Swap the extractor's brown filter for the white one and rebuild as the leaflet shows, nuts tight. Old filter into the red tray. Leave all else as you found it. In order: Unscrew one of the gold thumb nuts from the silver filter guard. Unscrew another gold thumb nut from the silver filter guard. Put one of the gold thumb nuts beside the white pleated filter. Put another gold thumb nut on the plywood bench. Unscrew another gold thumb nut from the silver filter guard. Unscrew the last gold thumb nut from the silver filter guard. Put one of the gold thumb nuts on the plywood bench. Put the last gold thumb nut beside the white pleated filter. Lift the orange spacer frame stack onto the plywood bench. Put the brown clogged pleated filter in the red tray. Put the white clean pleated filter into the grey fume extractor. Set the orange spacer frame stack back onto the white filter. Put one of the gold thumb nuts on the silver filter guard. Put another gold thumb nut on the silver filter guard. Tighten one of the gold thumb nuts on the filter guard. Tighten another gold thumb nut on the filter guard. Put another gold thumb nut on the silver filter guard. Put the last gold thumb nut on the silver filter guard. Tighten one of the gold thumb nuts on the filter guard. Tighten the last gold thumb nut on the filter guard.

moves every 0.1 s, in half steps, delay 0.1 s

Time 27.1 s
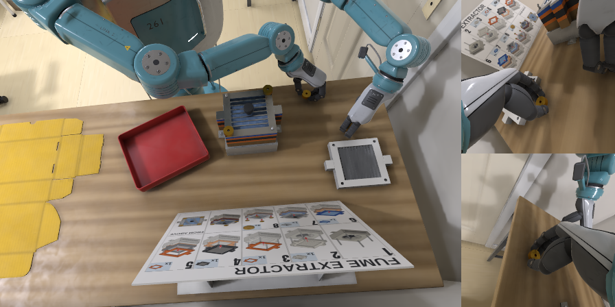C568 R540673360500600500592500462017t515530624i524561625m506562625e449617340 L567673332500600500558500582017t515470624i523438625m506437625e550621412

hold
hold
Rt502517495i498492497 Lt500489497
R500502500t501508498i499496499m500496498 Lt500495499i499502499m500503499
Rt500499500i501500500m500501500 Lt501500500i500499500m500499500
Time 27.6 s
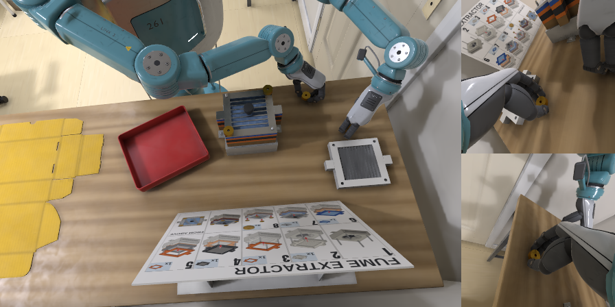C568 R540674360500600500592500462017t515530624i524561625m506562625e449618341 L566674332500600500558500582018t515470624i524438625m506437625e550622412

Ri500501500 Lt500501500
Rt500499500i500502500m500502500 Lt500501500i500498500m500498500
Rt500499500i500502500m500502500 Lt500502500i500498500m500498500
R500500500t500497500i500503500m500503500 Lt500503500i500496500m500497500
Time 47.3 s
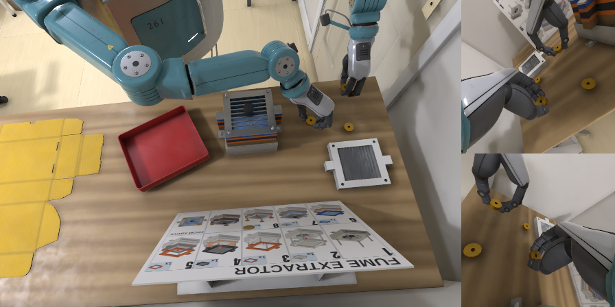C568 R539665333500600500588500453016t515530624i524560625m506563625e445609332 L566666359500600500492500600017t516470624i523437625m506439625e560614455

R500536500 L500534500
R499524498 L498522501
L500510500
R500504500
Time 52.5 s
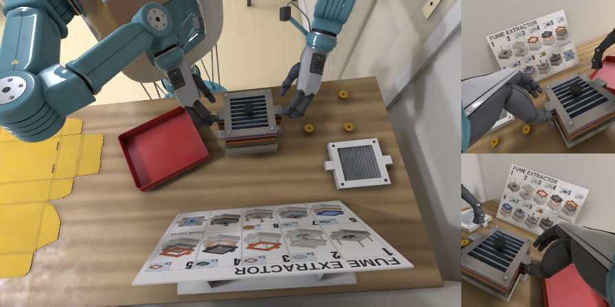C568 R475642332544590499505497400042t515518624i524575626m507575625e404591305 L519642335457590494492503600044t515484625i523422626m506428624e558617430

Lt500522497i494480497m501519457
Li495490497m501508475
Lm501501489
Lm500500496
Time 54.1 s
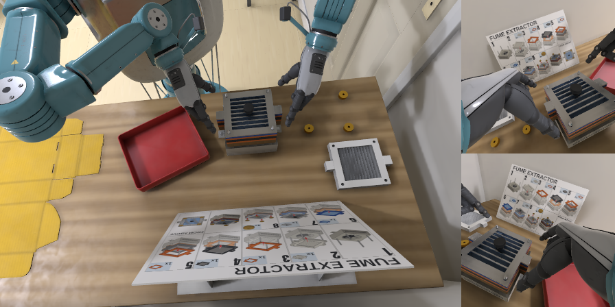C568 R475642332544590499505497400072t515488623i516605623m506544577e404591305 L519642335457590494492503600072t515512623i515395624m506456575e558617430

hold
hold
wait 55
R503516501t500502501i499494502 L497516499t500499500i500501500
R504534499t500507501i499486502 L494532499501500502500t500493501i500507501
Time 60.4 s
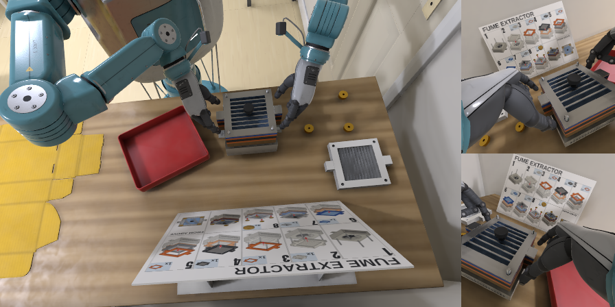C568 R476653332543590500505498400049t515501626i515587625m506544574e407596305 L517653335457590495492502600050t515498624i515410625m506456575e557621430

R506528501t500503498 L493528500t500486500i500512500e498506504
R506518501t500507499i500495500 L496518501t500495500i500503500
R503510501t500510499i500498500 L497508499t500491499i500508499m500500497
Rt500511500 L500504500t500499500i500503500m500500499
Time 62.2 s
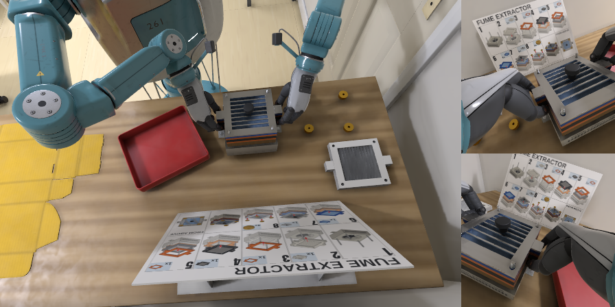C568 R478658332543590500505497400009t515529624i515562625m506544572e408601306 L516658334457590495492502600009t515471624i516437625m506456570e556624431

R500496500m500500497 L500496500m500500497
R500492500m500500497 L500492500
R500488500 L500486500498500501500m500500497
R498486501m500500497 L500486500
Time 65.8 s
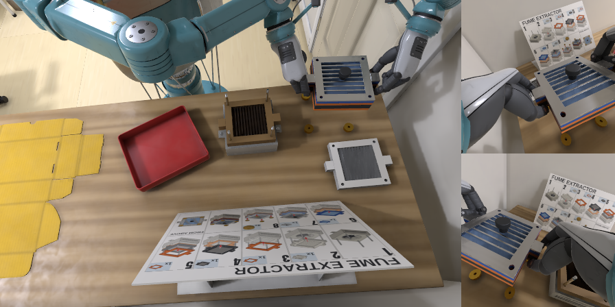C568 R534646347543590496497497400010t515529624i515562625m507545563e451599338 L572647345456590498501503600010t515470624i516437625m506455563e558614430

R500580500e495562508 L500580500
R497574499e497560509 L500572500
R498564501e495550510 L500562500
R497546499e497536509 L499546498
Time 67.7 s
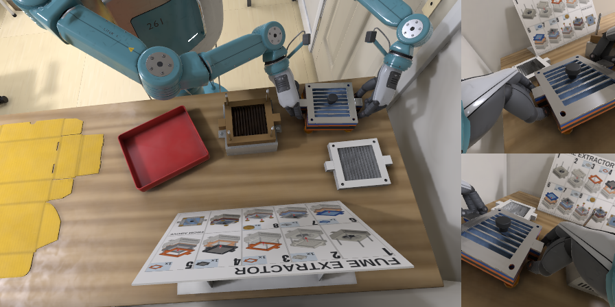C568 R534672347543590496497497400017t515523624i515568625m507544564e449620342 L572672345456590498501503600018t515476624i516431625m506456564e555625428

Rm500500506 Lm500500506
Rm500501506 Lm500500505
Lm500500504
R498490501 L502492499
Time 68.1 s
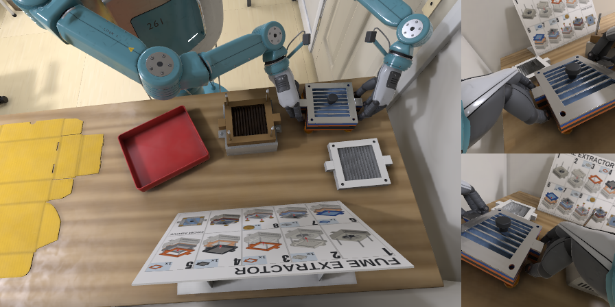C568 R534672347543590496497497400025t515519624i515575625m507543572e449620342 L572672345456590498501503600026t515482625i516425626m506456572e555625428

R494474502 L504480499
R490454499 L507464500
R487434499 L510452501
R484420494501500502500 L504442499
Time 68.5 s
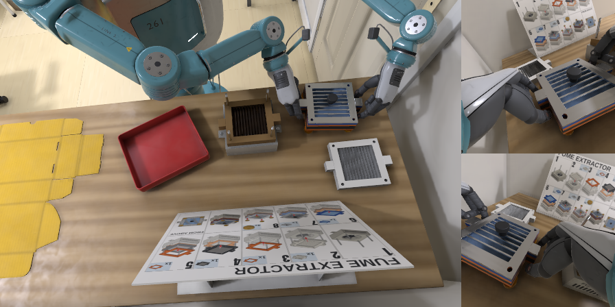C568 R533667347543590496497497400026t515518624i515575625m507544574e449618340 L573669346456590498501503600027t515482625i516425626m506456574e555623428

R476410482501498504500e489438462 L493436497
R464414466500496507500e477430450 L478434495499500496500e515472523
R451424451498494508500e461424440 L460438493500498493500
R439438439499492510500e450436437 L442444492501498490500
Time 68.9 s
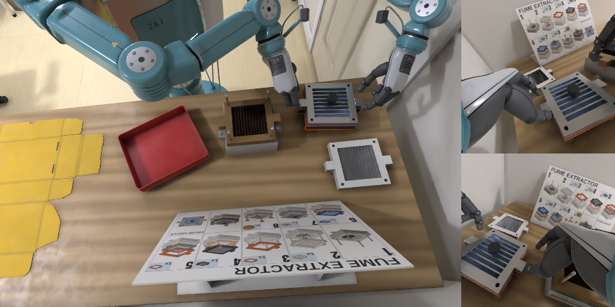C568 R528650343541591497498497400026t515518624i515575625m507544574e446606332 L572656345458591498501503600027t515482625i516425626m506456574e558618430

R433448434500492512500 L430454491502498489500
R431456430502492513500 L421462489501498487500
R430462429500492514500 L416470488500498488500
R427466428499492513500 L416474488500498488500
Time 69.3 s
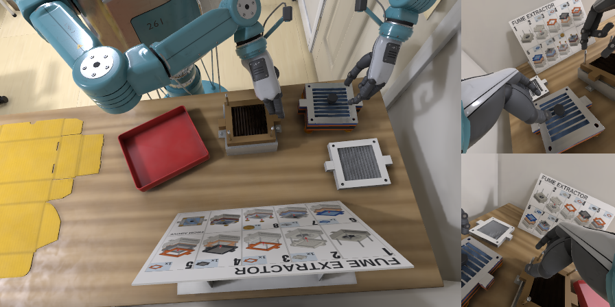C568 R514638330534594498504497400026t515518624i515575625m507544574e434595319 L559646343465594498500502600027t515482625i516425626m506456574e560614436

R427470428499492513500 L415478486501498487500
R427474428500492514500 L415480486501498487500
R428476425500490514500 L413482487501498487500
R428480425499490513500 L413484487501498487500
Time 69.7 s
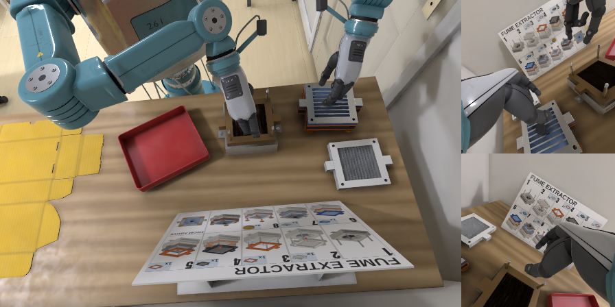C568 R499632315526597500511497401026t515518624i515575625m507544574e417590309 L541641340475597498498501600027t515482625i516425626m506456574e560613435

R426482426499492513500 L413486487501498487500
R426484426499492513500 L413490487501498487500
R426484426500490514500 L413492487501496487500
R425488425500490514500 L415496486500496486500e481490438
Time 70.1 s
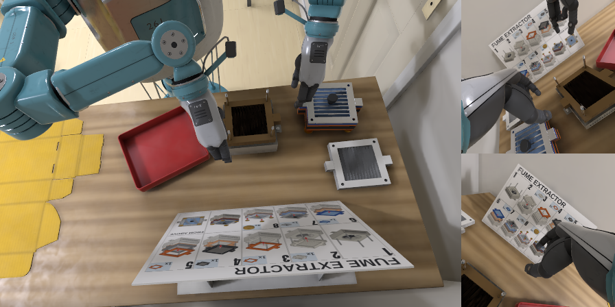C568 R483628299517599500518497402026t515518624i515575625m507544574e400588304 L524639337484599499496501600027t515482625i516425626m506456574e558612427

R425492425499492513500 L416498485500498486500e479488435
R426496426499492513500 L423502488501498487500e476490437
R428500430499492513500e441516500 L432506491502498489500
R439504439498492511500 L445508493502500492500
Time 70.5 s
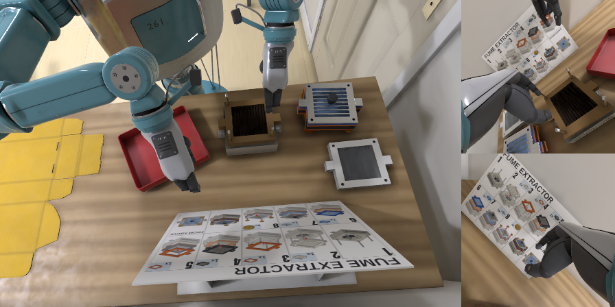C568 R467627284507600501525499403026t515518624i515575625m507544574e384587303 L507638335494600499494501600027t515482625i516425626m506456574e554610414

R453510454498494508500 L458510494501500494500
R470512469499496506500 L473512496
R482514483 L484512498499500498500
R492512491499500503500 L493512500
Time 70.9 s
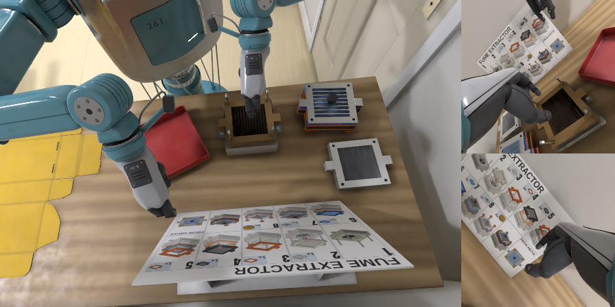C568 R457628274501600500529500404026t515518624i515575625m507544574e376590303 L498640333499600500494500600027t515482625i516425626m506456574e550610406

L497506499
hold
hold
Li499499500
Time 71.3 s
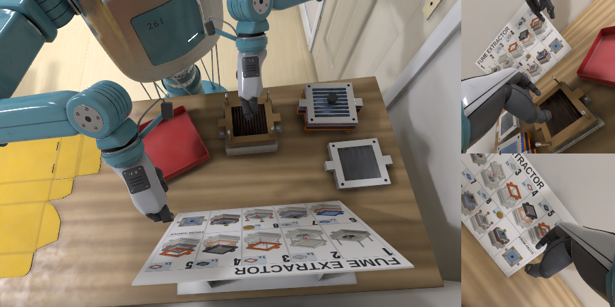C568 R456630272500600500529500404026t515518624i515575625m507544574e376591303 L497642333499600499494501600027t515482625i516425626m506456574e549611405

Lt500506501i500491499m500499505
Lt499524499i501472495m498488524
Lt498540493i504457488m497454540
Lt500544484i505460485m498424529
Lt501531483i505473486m500428507
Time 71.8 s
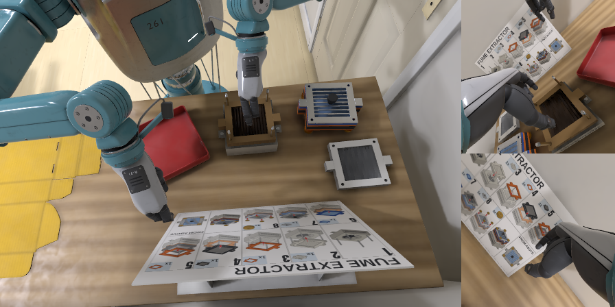C568 R456630272500600500529500404026t515518624i515575625m507544574e376591303 L497642333499600499494501600070t514505624i516397621m504442601e549611405

hold
Lt500506493i501495496m501484493
hold
L500504500t500497503i500503503m500502503
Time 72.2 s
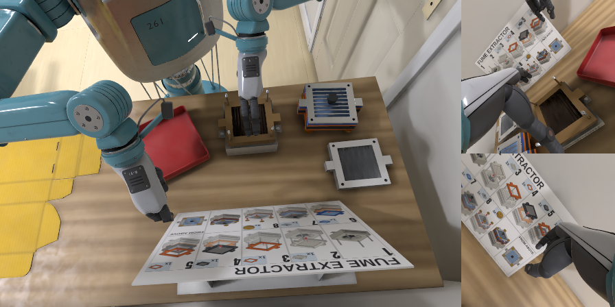C568 R456629272500600500529500404026t515518624i515575625m507544574e376591303 L497642333499600499494501600096t515536607i521371608m504371609e549611405

L500520500502500499500t500498501i500501501m500500501
L500540500t500495503i500503502m500502501
L500562500t500497503i500503503m500503503
L500576500t500498501i500503502m500502501
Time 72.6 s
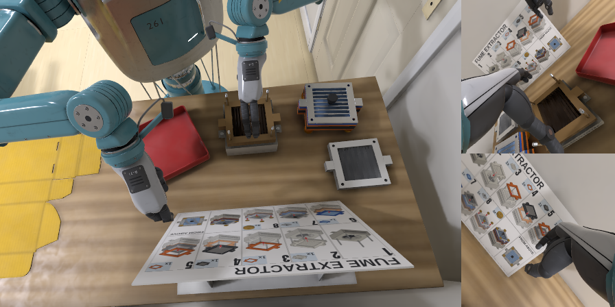C568 R456629272500600500529500404026t515518624i515575625m507544574e376591303 L497646333500600500494500600096t515534608i521373609m504371610e549613406

L500572500t500501499i500501501m500502501
L500556500t500501499i500502501
L500538500t500496503i500504502m500503501
L501526502t500500502i500499500m500499500
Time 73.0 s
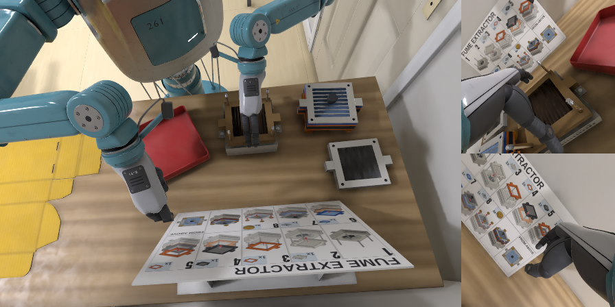C568 R456630272500600500529500404026t515518624i515575625m507544574e376591303 L497659333500600500494500600096t515532609i521375611m504374611e548621408

L500512500t500499501i500502501m500501501
L500504500t500502500i500498499m500499501
Lt500501500m500500501
hold
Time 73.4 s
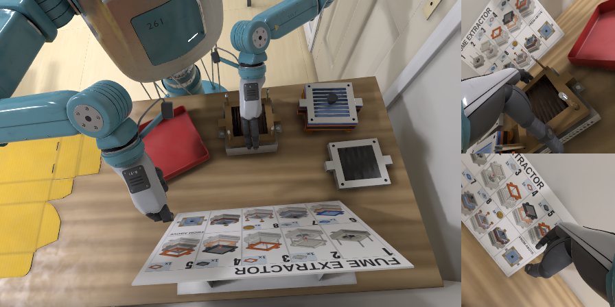C568 R456629272500600500529500404026t515518624i515575625m507544574e376591303 L497663333500600500494500600096t515531611i521377612m504375612e548622409

hold
Lt500494503i500505504m500506504
Lt500490506i500511508m500512508
Lt500488507i500512509m500513509
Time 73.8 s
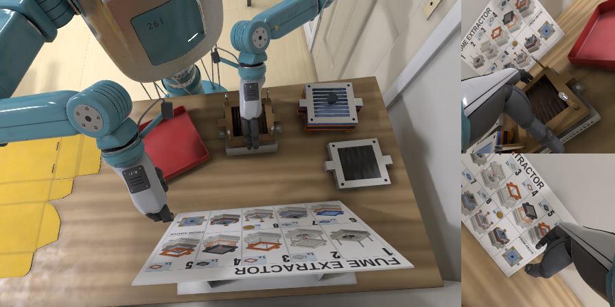C568 R456630272500600500529500404026t515518624i515575625m507544574e376591303 L497663333500600500494500600096t515529613i521378614m504378615e548622409

Lt500499502m500512508
R500500500 Lt500501499i500504501m500500498
L499504503502498499500t500492503i500508502m500501497
Lt500482507i500511503m500502498
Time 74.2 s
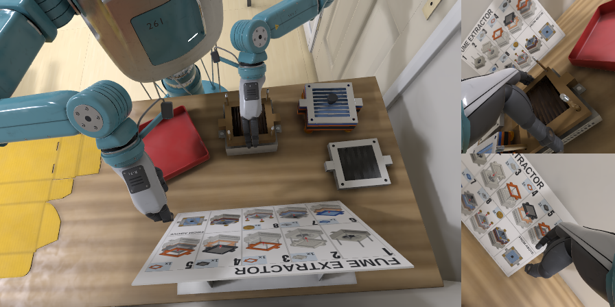C568 R456630272500600500529500404026t515518624i515575625m507544574e376591303 L497663333500600499494501600096t515528614i521383618m504384620e548622409

Lt501482508i499512504m500505501
L500502500t501482507i499516506m500509503
Lt501481506i499517506m500510503
hold
hold
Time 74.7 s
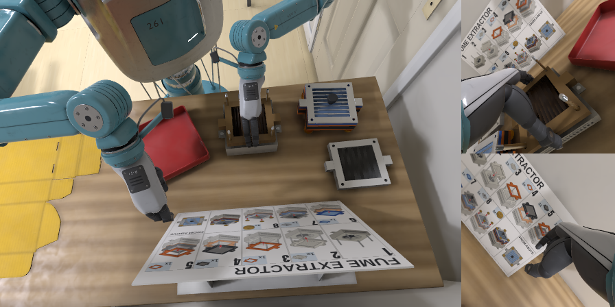C568 R456629272500600500529500404026t515518624i515575625m507544574e376590303 L497663333500600500493500600096t515524616i521384618m504384619e548622409

L500496500e503490498
L500484500
L500466500
L500448500
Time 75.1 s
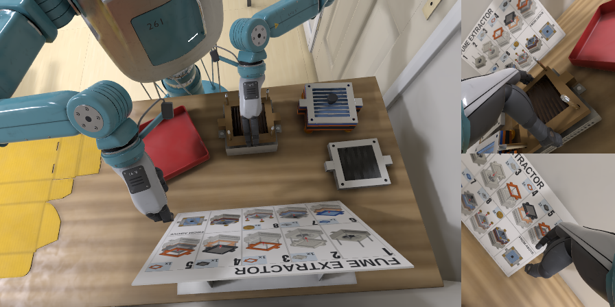C568 R456630272500600500529500404026t515518624i515575625m507544574e376591303 L497661333500600500493500600096t516522617i521383618m504384619e548621408

L500436500
L499428498
L499430498
L500438500t498483506m500510503
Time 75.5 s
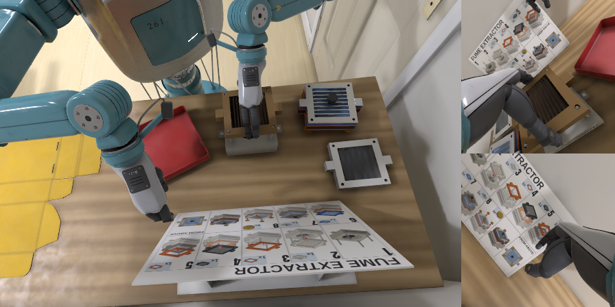C568 R456629272500600500529500404026t515518624i515575625m507544574e376591303 L497647333500600500493500600096t516522617i521383617m504384619e549615406

L500454500
L500468500
L500482500
L500490500
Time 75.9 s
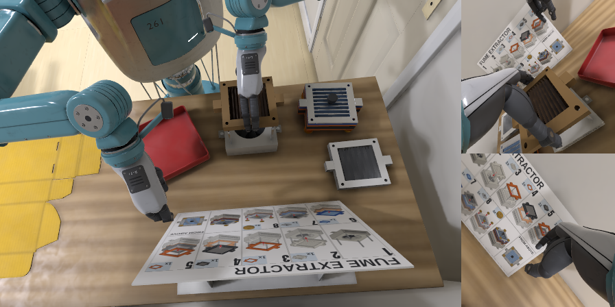C568 R456629272500600500529500404026t515518624i515575625m507544574e376591303 L497639333500600500493500600096t515523617i521384618m504384620e549610404

hold
hold
hold
B501501495
B504505481
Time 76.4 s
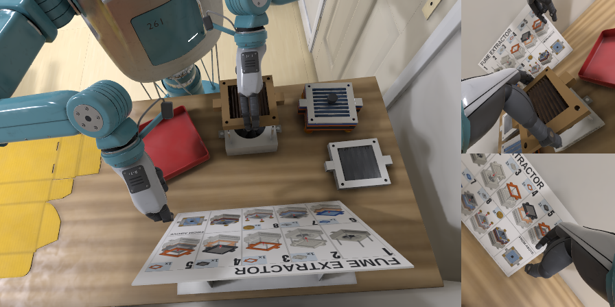C568 R455629272500600500529500404026t515518624i515575625m507544574e376591303 L497638333500600500493500600096t515523617i521384618m504384620e549609404

B507509464
Lt501483505 B509512454
B508511456
B505508469
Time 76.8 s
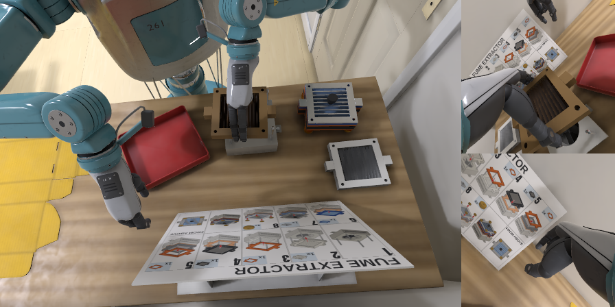C568 R443630269500600500518500402026t515518624i515575625m507544574e368591308 L491638325500600500504500600096t516523617i521383618m504384620e550609392

B502503487
Lt498484505i500518506
hold
hold
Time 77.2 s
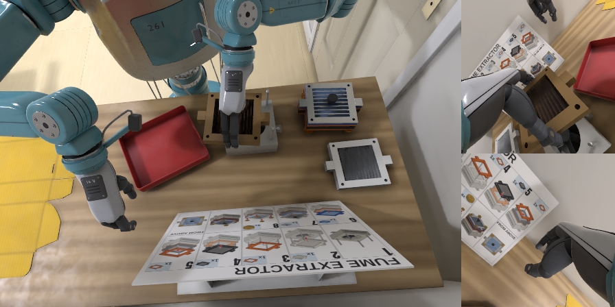C568 R438629269500600500515500401026t515518624i515575625m507544574e364591311 L488638323500600500508500600096t516522617i521383618m504384620e550609385

hold
L490490499500506500500
L476480499500514500500
L458480498500522500500
L444490498500530500500
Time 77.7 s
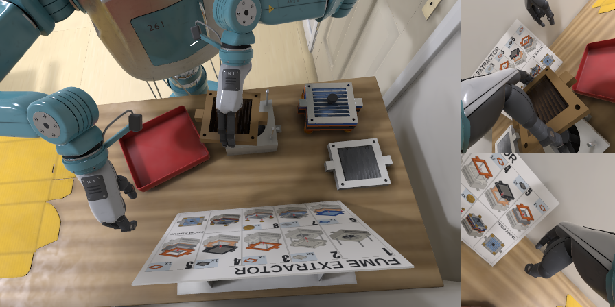C568 R439629269500600500515500401026t515518624i515575625m507544574e364591311 L486636323500600500512500599096t516522617i521383618m505384620e549608384

L436498496500536500500t497485505
L432506499498538501500
L432510499498538501500
L432514499500538500500
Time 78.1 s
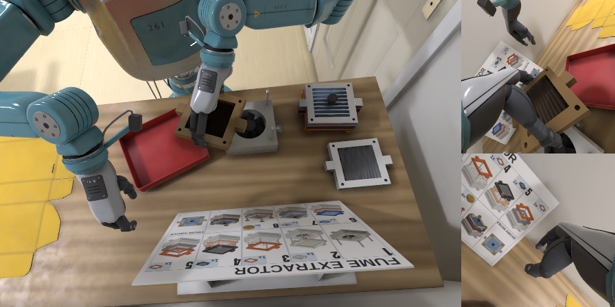C568 R439629269500600500515500401026t515518624i515575625m507544574e364591311 L474635322500600500536500593096t515523617i522384618m505384620e544608379

L431518497499538498500
L431522497498536501500
L431526497498536501500
L432528499500538500500
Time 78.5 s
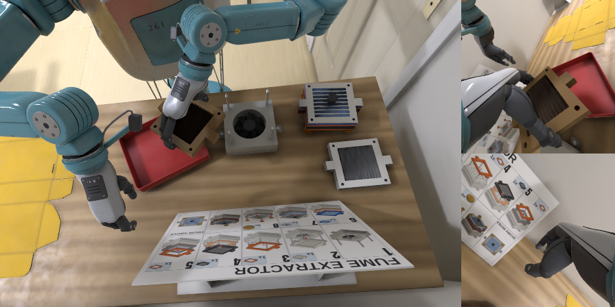C568 R438629269500600500515500401026t515518624i515575625m507544574e364591311 L459639321501600499559500580096t514523617i522384618m505384620e536611373

L432532499500538500500
L432538499498538501500t500485505i499519506e454514480
L434550498498536501500
L440556496498532501500
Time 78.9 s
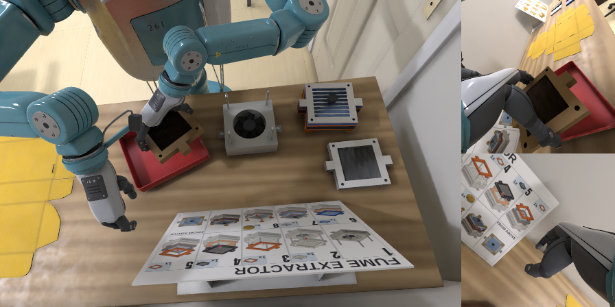C568 R438629269500600500515500401026t515518624i515575625m507544574e364591311 L445646321500600499579500561096t515523617i522384618m505384620e526614369

L456554498500524500500
L474546500500516500500
L488534500
L496524501
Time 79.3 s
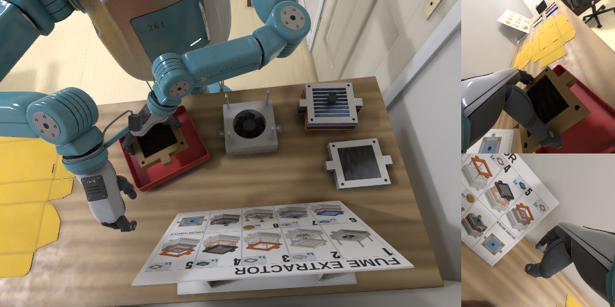C568 R438630269500600500515500401026t515518624i515575625m507544574e364590311 L435657320500600499589500546096t515523617i521384618m505384620e518619367

L497512499
hold
hold
L503498501500502500500
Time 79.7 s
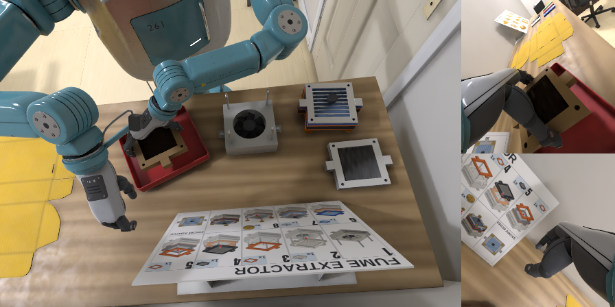C568 R439629269500600500515500401026t515518624i515575625m507544574e364590311 L435660320500600499589501545096t515523617i521384618m505384620e518621367

hold
L500500500
hold
L501508502
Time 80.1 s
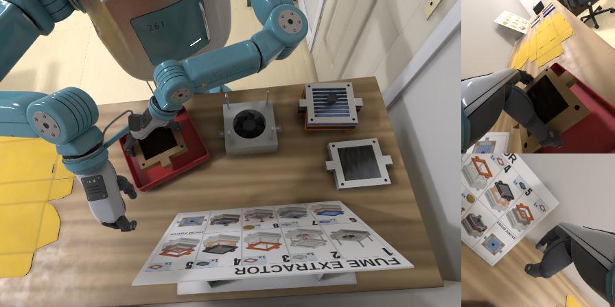C568 R439629269500600500515500401026t515518624i515575625m507544574e364590311 L435660320500600499590501544096t515523617i521384618m505384620e518621367

L505522504
L506538506
L503546505
L501544502
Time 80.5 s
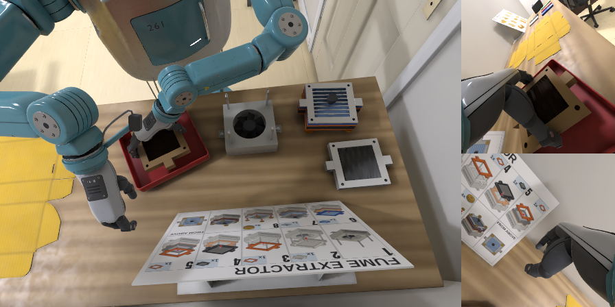C568 R439629269500600500515500401026t515518624i515575625m507544574e364590311 L436666321500600499590501544096t515523617i521384618m505384620e518624368

L498536501
L500526500
L500520500
L500512500
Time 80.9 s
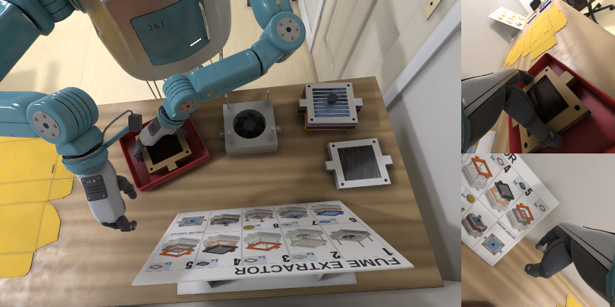C568 R438629269500600500515500401026t515518624i515575625m507544574e364591311 L436673321500600499590501544096t515523617i521384618m505384620e518628370

hold
Lt499486505i498520507m501510502
L500500500
hold
L500502500t500488505i499515506m500507502
Lt500496502i500505502m500502501
Lt500500499i500500499m500499500
Lt499500499i500499499m500498499
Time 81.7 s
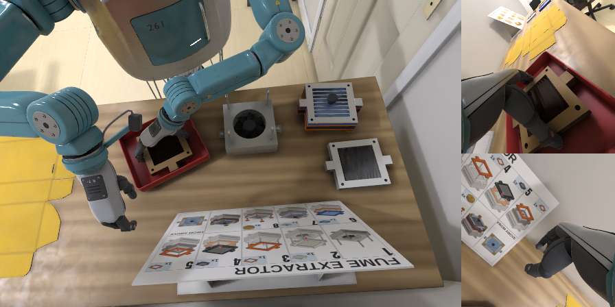C568 R439629269500600500515500401026t515518624i515575625m507544574e364590311 L435674321500600499590501544096t516524617i521383618m505384620e518628370

Lt500502498i500499499m500498498
Lt497503499i500499499m500498498
Lt499505497i500497497m500496496
Lt499504497i500496497m500497497
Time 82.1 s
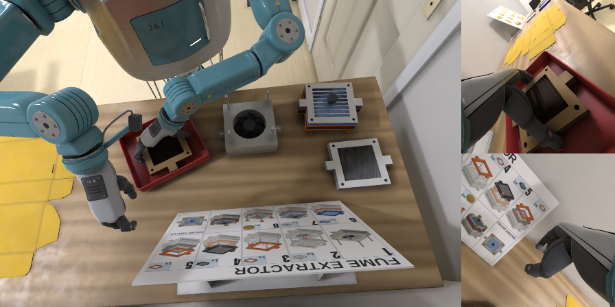C568 R438629269500600500515500401026t515518624i515575625m507544574e364591311 L435674321500600499590500544096t515526615i521381616m505381618e518629370

Lt501502498i500497498m500497498
Lt501499500i500499500m500499499
L500496500i500501501
L500480500
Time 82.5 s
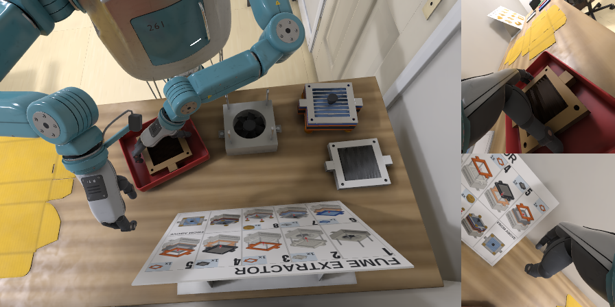C568 R439629269500600500515500401026t515518624i515575625m507544574e364590311 L435674321500600499590501544096t515530613i521377613m505378615e518629370

L502460499i500501500
L506442498500498500500e511466488
L518434498500496500500e521460491
L551440493500488500500
